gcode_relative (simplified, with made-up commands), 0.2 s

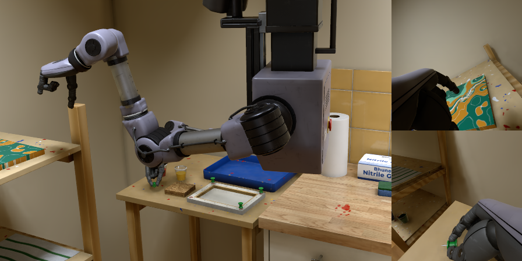R 604 -414 35, -14 55 -82, 99 5 -14, 0, tips 15 36 124, 21 55 125, 5 43 66, -12 41 58, -27 38 54. L 632 169 521, 34 -6 -94, -94 -4 -34, 59, tips 15 4 124, 25 -97 125, 5 -43 74, -11 -40 66, -27 -38 60. Base. Camera -187 1418 837, 30 -91 -29, -95 -30 -4

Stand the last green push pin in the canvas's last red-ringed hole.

T1 G91 G1 X-0.2 Y0.0 Z0.9 A0.0 B0.0 C0.0 S0.4
T1 M100 (middle) 0.0 1.0 -0.5
T1 M100 (ring) -0.1 0.7 -1.2
T1 M100 (little) -0.1 0.3 -1.0
T2 G91 G1 X0.0 Y0.0 Z0.0 A0.0 B0.0 C0.0 S59.2
